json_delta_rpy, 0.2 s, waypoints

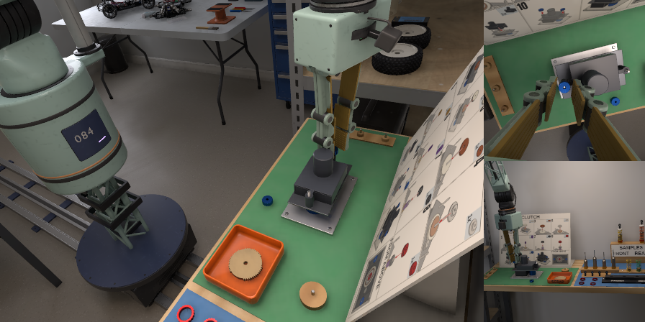R 855 90 98, 0 -3 -100, -37 -93 3, 29. Camera 998 -371 475, -48 60 -65, 84 51 -15

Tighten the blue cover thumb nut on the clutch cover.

{"arm": {"position": {"x": -0.3, "y": 0.0, "z": 0.0}, "rotation": {"roll": 0.0, "pitch": 0.0, "yaw": -0.7}}}
